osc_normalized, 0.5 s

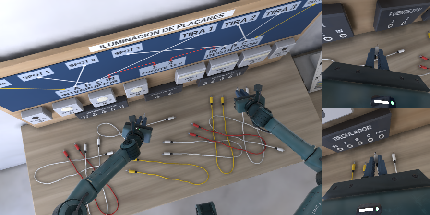R 626 -378 82, 71 -4 -70, -5 -100 0, 11. L 625 57 75, 62 -34 -70, -48 -88 0, 11. Base. Camera 334 63 1269, 26 -8 -96, -27 -96 0

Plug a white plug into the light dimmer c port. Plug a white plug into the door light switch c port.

[0.082, 0.035, -0.012, -0.001, 0.000, 0.045, 1.00, -0.029, 0.562, 0.100, -0.006, -0.003, 0.505, 1.00, 0.000, 0.000, 0.000]
